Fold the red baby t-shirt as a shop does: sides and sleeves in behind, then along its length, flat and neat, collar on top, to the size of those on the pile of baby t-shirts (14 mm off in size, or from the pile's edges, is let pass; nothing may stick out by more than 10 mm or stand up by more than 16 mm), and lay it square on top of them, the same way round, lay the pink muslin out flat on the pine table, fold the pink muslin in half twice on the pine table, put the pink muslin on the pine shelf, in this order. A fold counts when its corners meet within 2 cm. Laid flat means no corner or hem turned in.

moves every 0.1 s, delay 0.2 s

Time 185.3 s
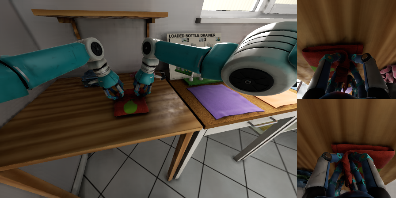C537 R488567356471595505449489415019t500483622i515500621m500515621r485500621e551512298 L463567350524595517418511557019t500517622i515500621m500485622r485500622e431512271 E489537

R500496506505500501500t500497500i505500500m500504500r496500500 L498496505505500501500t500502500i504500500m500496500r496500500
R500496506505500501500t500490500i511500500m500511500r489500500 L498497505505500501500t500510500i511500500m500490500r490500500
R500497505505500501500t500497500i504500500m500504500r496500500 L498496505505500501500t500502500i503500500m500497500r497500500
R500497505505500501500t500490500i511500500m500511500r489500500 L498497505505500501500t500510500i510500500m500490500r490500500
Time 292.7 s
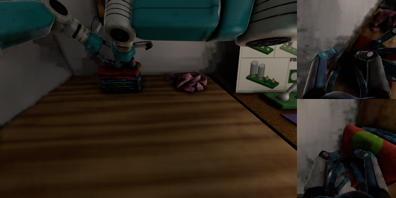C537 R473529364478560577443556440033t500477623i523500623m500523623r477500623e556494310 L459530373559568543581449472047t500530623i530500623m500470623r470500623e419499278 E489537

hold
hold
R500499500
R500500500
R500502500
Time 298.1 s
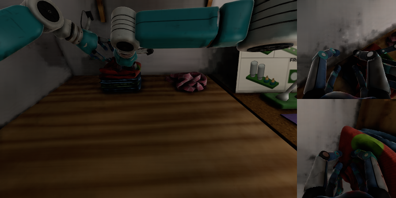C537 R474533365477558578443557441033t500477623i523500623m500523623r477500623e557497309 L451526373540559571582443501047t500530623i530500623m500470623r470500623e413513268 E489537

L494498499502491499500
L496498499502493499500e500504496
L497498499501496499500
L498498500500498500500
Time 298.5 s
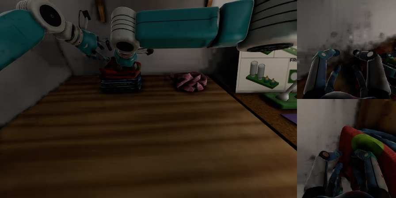C537 R474533366477558578443557441033t500477623i523500623m500523623r477500623e557497309 L449525373530556578580442511047t500530623i530500623m500470623r470500623e414517265 E489537

hold
hold
hold
R500498499 L497498498501498500500
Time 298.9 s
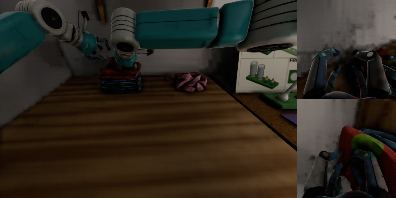C537 R474533365477558578443557441033t500477623i523500623m500523623r477500623e557497309 L448525373527555579580441514047t500530623i530500623m500470623r470500623e414517265 E489537

R501497498 L493498497501495500500
R500495498 L489498495500492500500
R500493498 L487497494500490500500
R500492498500501500500 L486497493500490500500
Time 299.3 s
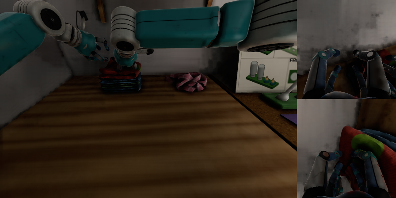C537 R474533365477558578443557441034t500477623i523500623m500524623r477500623e557497309 L446525372523555581579441518047t500530623i530500623m500470623r470500623e414518264 E489537

R500491499499503499500m500501501 L486497493500491500500
R499491499498503499500 L487498493501492500500
R499491500498504499500m500498500 L486498493501492500500
R500492500498504500500m500497499 L487498493501493500500
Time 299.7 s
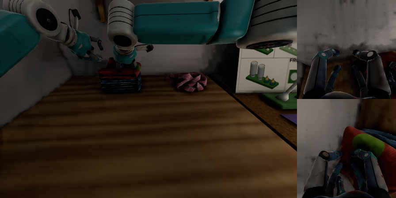C537 R474530365479559578442557441036t500477623i523500623m500526624r477500623e556495310 L440524370511555583576441528047t500530623i530500623m500470623r470500623e414521261 E489537

R500492499499503500500 L489498493501493500500
R500493499499502500500 L491498494500495500500
R500495499499502500500 L494498496500497500500
hold
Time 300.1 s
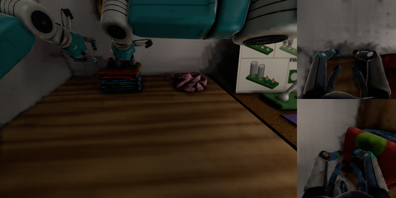C537 R474527365483561577440556443034t500477623i523500623m500524624r477500623e554494310 L434524367503553585572440535047t500530623i530500623m500470623r470500623e414524258 E489537

R500498499 L499499499500499500500
hold
L501498499
R500498500
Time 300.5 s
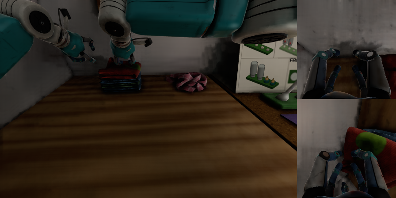C537 R474527365484562577439555443034t500477623i523500623m500524623r477500623e553493310 L433524366501554584571440537047t500530623i530500623m500470623r470500623e414525258 E489537

R498496504500497500500
R496493509500494500500
R493491513501491500500
R490490515501489500500
R487492513501488500500
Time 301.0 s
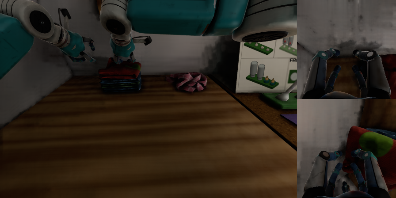C537 R473525367481562576441555441034t500477623i523500623m500524623r477500623e553492310 L433524366501554584571440537047t500530623i530500623m500470623r470500623e414525258 E489537

R486494510501488501500
R485497506501492500500
R485498504500496500500
R486499501
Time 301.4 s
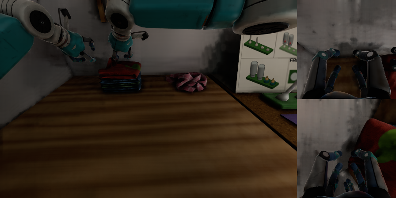C537 R467523372468561573452556432034t500477623i523500623m500523623r477500623e553489311 L433524366501554584571440537047t500530623i530500623m500470623r470500623e414525258 E489537

R490500500
hold
hold
hold
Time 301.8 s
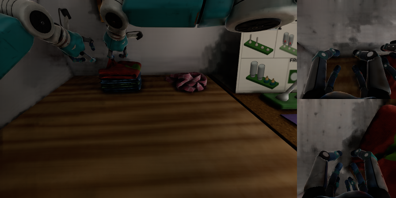C537 R461523374466561572454556431034t500477623i523500623m500523623r477500623e547488310 L433524366501554584571440537047t500530623i530500623m500470623r470500623e414525258 E489537

R499500499
R498502500
R497504500
R497505500
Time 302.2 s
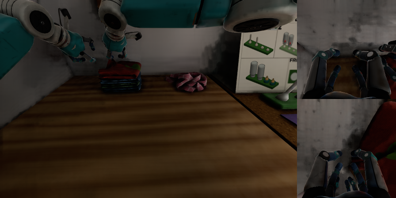C537 R461523374466561572454556431034t500477623i523500623m500523623r477500623e547488310 L433524366501554584571440537047t500530623i530500623m500470623r470500623e414525258 E489537

R497505500
R497505500
R497505500
R497505500
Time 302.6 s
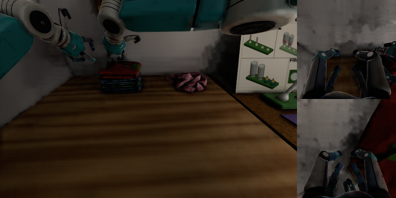C537 R459526374466561572454556431034t500477623i523500623m500523623r477500623e545489309 L433524366501554584571440537047t500530623i530500623m500470623r470500623e414525258 E489537

R497505501
R497505501
R497505500
R497504500
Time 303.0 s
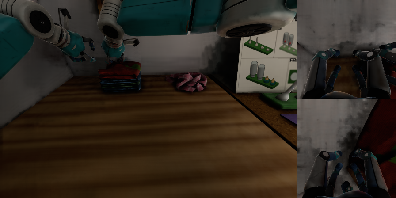C537 R458529375466561572454556431034t500477623i523500623m500523623r477500623e543490308 L433524366501554584571440537047t500530623i530500623m500470623r470500623e414525258 E489537

R498503500
R499502499
R499500499
hold
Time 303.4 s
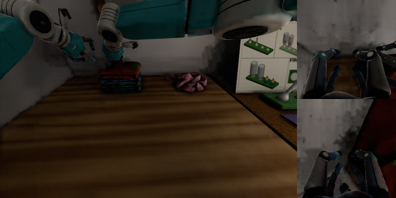C537 R457531375466561572454556431034t500477623i523500623m500523623r477500623e541491306 L433524366501554584571440537047t500530623i530500623m500470623r470500623e414525258 E489537

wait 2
R501499499
R501498498
R501493497
R501487494
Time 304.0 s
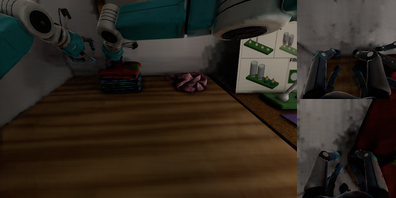C537 R457532375466561572454556431034t500477623i523500623m500523623r477500623e540491306 L433524366501554584571440537047t500530623i530500623m500470623r470500623e414525258 E489537

R502484491
R504486490
R505489490500502500500
R505492489500503500500
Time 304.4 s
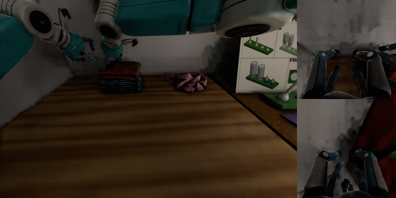C537 R457528373466561572454556431034t500477623i523500623m500523623r477500623e543490308 L433524366501554584571440537047t500530623i530500623m500470623r470500623e414525258 E489537

R505493488500504500500
R507494488500504500500
R508494488500504500500
R508494488500504500500
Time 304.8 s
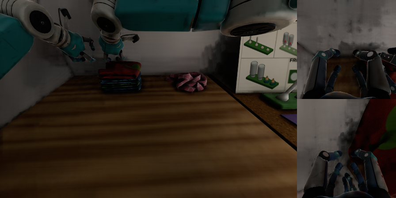C537 R459524369469561573452556433034t500477623i523500623m500523623r477500623e546490309 L433524366501554584571440537047t500530623i530500623m500470623r470500623e414525258 E489537

R508495487500504500500e506497503
R509496486499504499500e506499502
R510496487499504499500e507501501 L500498499
R510497487500504500500
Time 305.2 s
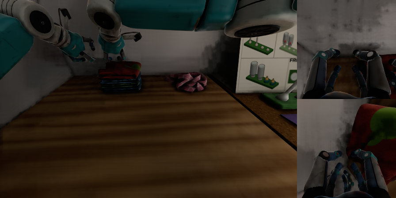C537 R463523364473561574448556435034t500477623i523500623m500523623r477500623e548490310 L433524366501554584571440537047t500530623i530500623m500470623r470500623e414525258 E489537

R508498490500503500500
R506499493
R503498496
hold
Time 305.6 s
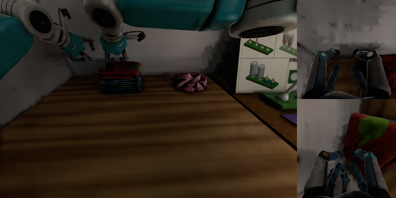C537 R467522359477562575445556438034t500477623i523500623m500523623r477500623e551490310 L433524366501554584571440537047t500530623i530500623m500470623r470500623e414525258 E489537

hold
hold
R509499497t500492500i508500500m500508500r492500500
R519499495t500484500i516500500m500516500r483500500
R529499494t500477500i523500500m500524500r476500500
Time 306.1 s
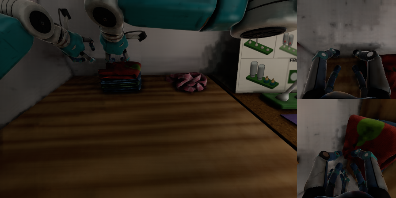C537 R468522358477562575445555438034t500477623i523500623m500523623r477500623e552491310 L433524366501554584571440537047t500530623i530500623m500470623r470500623e414525258 E489537

R535498493t500474500i527500500m500527500r473500500
R539498493t500479499i523500499m500523499r478500499
R540498493t500487499r486500499
R539499494500498500500i507500499
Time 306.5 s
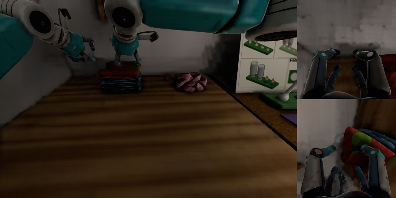C537 R479522356477562575445555438079t500453624i545500624m500545624r455500624e563492312 L433524366501554584571440537047t500530623i530500623m500470623r470500623e414525258 E489537

R538500494500496500500t500498500
R537501495500495500500m500501500
R533501495500496500500
R526501496500497500500
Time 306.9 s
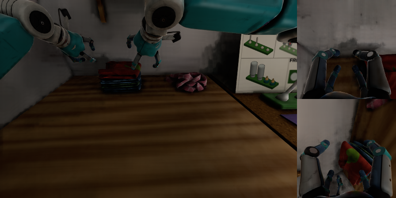C537 R496522354475562575446555436105t500441623i559500623m500559623r441500623e581493311 L433524366501554584571440537047t500530623i530500623m500470623r470500623e414525258 E489537

R519501498500498500500
R509499499
R503498499
hold
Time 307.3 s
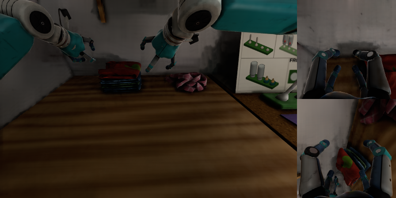C537 R507523353471561573450555434106t500440623i559500623m500560623r441500623e595492308 L433524366501554584571440537047t500530623i530500623m500470623r470500623e414525258 E489537

hold
R504498500500498496500
R507498500501496493500
R511498500502494489500
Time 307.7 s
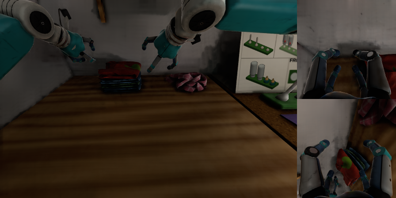C537 R508523353471562573450556434106t500440623i559500623m500560623r441500623e595492308 L433524366501554584571440537047t500530623i530500623m500470623r470500623e414525258 E489537

R514498500502492487500
R515498501502491486500
R515498500502491485500
R515498500503491485500
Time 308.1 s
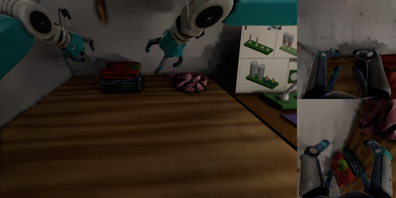C537 R513523353475564572467565431106t500440623i559500623m500560623r441500623e598487309 L433524366501554584571440537047t500530623i530500623m500470623r470500623e414525258 E489537

R515498500502491485500
R515498501502492486500
R515498500502492486500
R515498500503491485500
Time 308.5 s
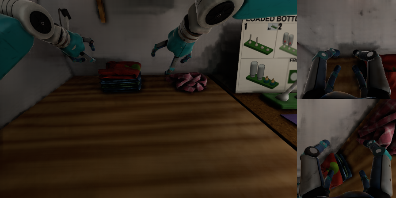C537 R519523354480567572491572431106t500440623i559500623m500560623r441500623e602481309 L433524366501554584571440537047t500530623i530500623m500470623r470500623e414525258 E489537

R515498500503491485500
R515498501502492486500
R515498501502492486500
R515498500502492486500
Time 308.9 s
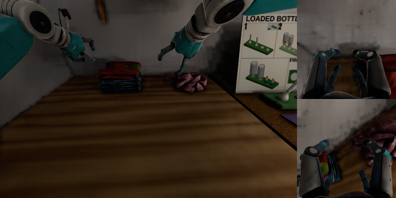C537 R526523354485567572516574435106t500440623i559500623m500560623r441500623e604476308 L433524366501554584571440537047t500530623i530500623m500470623r470500623e414525258 E489537

R515498500503491485500
R515498500502491485500
R515498500502492486500
R515498501503492486500
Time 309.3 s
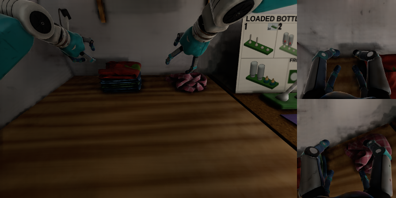C537 R532524355491567573540570441106t500440623i559500623m500560623r441500623e607471307 L433524366501554584571440537047t500530623i530500623m500470623r470500623e414525258 E489537

R514498500503491486500
R514498500502492486500
R512498500502493488500
R510498500501495490500
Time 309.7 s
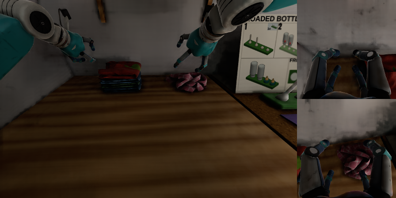C537 R539523356495566575560562450106t500440623i559500623m500560623r441500623e610467306 L433524366501554584571440537047t500530623i530500623m500470623r470500623e414525258 E489537

R507498500501496493500
hold
R501498499
R500498499500500500500
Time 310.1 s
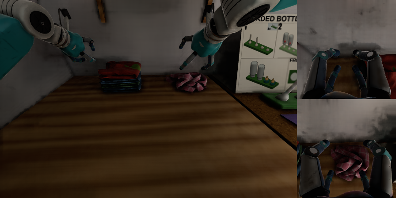C537 R543524356498565576572554456106t500440623i559500623m500560623r441500623e611465305 L433524366501554584571440537047t500530623i530500623m500470623r470500623e414525258 E489537

hold
R500499500t500505500i495500500m500495500r505500500
R497503503499500500500t500513500i487500500m500488500r512500500
R493509506497500500500m500488500r513500500
R489514510496500500500t500508500i488500500m500488500r512500500
R487518512495500500500t500504500i488500500m500488500r512500500
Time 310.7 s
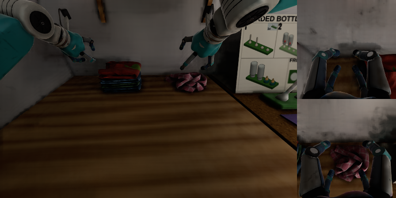C537 R542524357499565576572554455096t500446623i554500623m500555623r446500623e610465306 L433524366501554584571440537047t500530623i530500623m500470623r470500623e414525258 E489537

R486520513494500500500t500503500i488500500m500488500r512500500
R486520513494500500500t500505500i488500500m500488500r512500500
R487518513494500500500t500508500i490500500m500489500r507500500
R488516511495500500500t500512500i495500500m500495500r505500500
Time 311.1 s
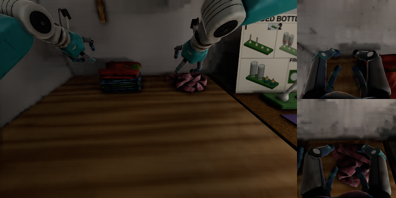C537 R537533362499571571572550451073t500454623i540500623m500540623r460500623e604470309 L433524366501554584571440537047t500530623i530500623m500470623r470500623e414525258 E489537

R491512508496500500500t500512500i496500500m500496500r504500500
R494509505497500500500t500503500i494500499m500494499r507500499
R497504503t500502500i499500500m500498500r502500500
Rt500504499i495500499m500495499r505500499
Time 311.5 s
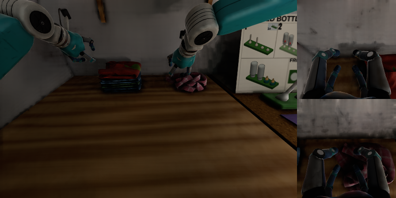C537 R532540366499576565572546448052t500466623i531500623m500532623r468500623e597473312 L433524366501554584571440537047t500530623i530500623m500470623r470500623e414525258 E489537

Rt500510498i490500497m500490497r510500497
R500498499t500501500i498500500m500498500r502500500
Rt500498501i505500501m500505501r496500501
Rt500497501i507500502m500507502r493500502
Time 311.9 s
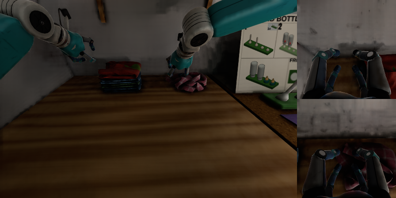C537 R531542367499577564572545447040t500472622i525500622m500525622r475500622e595474312 L433524366501554584571440537047t500530623i530500623m500470623r470500623e414525258 E489537

hold
hold
R500502499
R499506500
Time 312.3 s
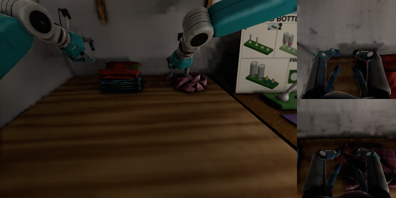C537 R531542367499577564572545447045t500470623i529500623m500529623r471500623e595474312 L433524366501554584571440537047t500530623i530500623m500470623r470500623e414525258 E489537

R499510501
R498511502
R499510504
R499508505
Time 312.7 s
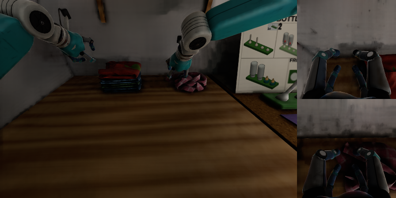C537 R530544368499577564572545447046t500470623i529500623m500529623r470500623e594476312 L433524366501554584571440537047t500530623i530500623m500470623r470500623e414525258 E489537

R499508506
R500506508
R501503510
R500501509
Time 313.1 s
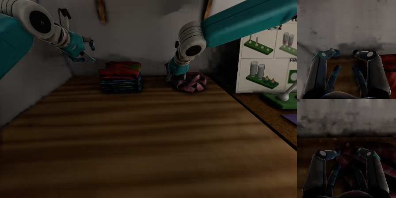C537 R530549370499577564572545447046t500470623i529500623m500529623r470500623e592479312 L433524366501554584571440537047t500530623i530500623m500470623r470500623e414525258 E489537

R499499507
R500499506
hold
Rm500501500
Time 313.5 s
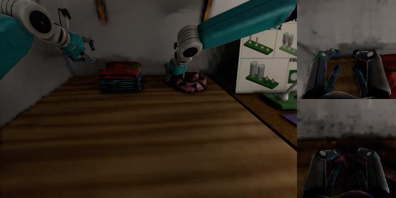C537 R530550374499577564572545447046t500470623i529500623m500529623r471500623e591480313 L433524366501554584571440537047t500530623i530500623m500470623r470500623e414525258 E489537

hold
Rr498500500
Rt500504500i496500500m500496500r503500500
R500500500t500505500i495500500r504500500
R500501501t500508500i491500500m500492500r508500500
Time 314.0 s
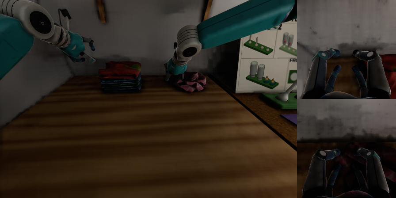C537 R530550375499577564572545447046t500471623i529500623m500529623r471500623e590480313 L433524366501554584571440537047t500530623i530500623m500470623r470500623e414525258 E489537

R500501501t500505500i495500500m500495500r504500500
R500502500t500508500i492500500m500493500r507500501
R500502500m500490500r510500501
R500502500t500505500i494500500m500496501r503500501
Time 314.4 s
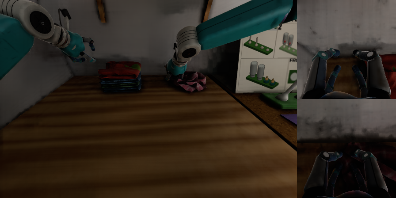C537 R530551376499577564572545447030t500478623i522500623m500522623r478500622e590480313 L433524366501554584571440537047t500530623i530500623m500470623r470500623e414525258 E489537

R500502500t500505500i494500500m500496500r504500500
R500502499t500505500i494500500m500496500r505500500
Rt500505500i494500500m500496501r504500501
Rt500505500i494500500m500497501r503500501
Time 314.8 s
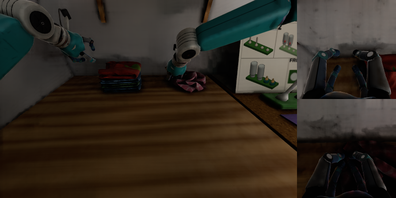C537 R530552376499577564572545447015t500485623i515500624m500514622r487500622e590481313 L433524366501554584571440537047t500530623i530500623m500470623r470500623e414525258 E489537

Rt500505500i494500500m500496501r504500501
Rt500505500i494500499m500496500r505500500
Rt500505500i493500499m500495500r506500500
Rt500506499i492500501m500494499r508500501
